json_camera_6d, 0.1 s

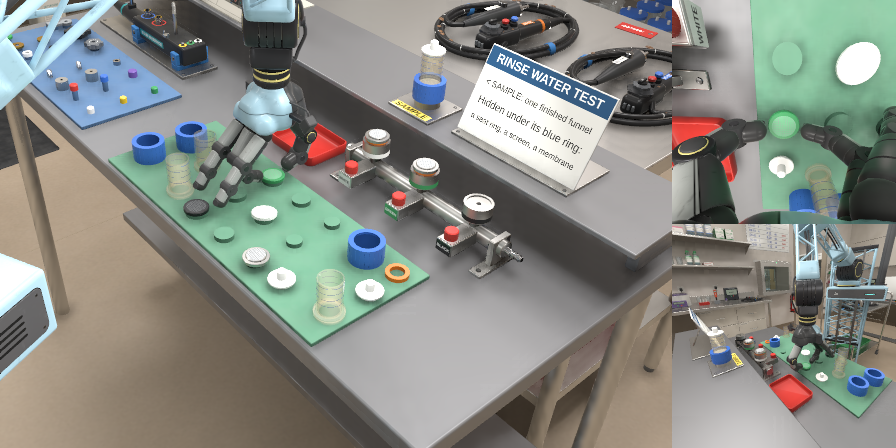R -110 -88 1353, -4 80 60, -77 36 -53, 41, tips 0 -34 158, 30 125 157, 0 31 160, -30 124 157. Camera 1626, 4 -80 -60
{"arm": {"position": [-0.110, -0.088, 1.353], "rotation": [0.642, 0.484, -0.594, -0.765, 0.361, -0.533], "gripper": 0.041, "thumb": [0.000, -0.034, 0.158], "index": [0.030, 0.125, 0.157], "middle": [0.000, 0.031, 0.160], "ring": [-0.030, 0.124, 0.157]}}

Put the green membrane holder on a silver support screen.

{"arm": {"position": [-0.110, -0.086, 1.354], "rotation": [0.642, 0.484, -0.595, -0.766, 0.362, -0.532], "gripper": 0.030, "thumb": [0.000, -0.026, 0.158], "index": [0.030, 0.124, 0.157], "middle": [0.000, 0.024, 0.160], "ring": [-0.030, 0.124, 0.157]}}
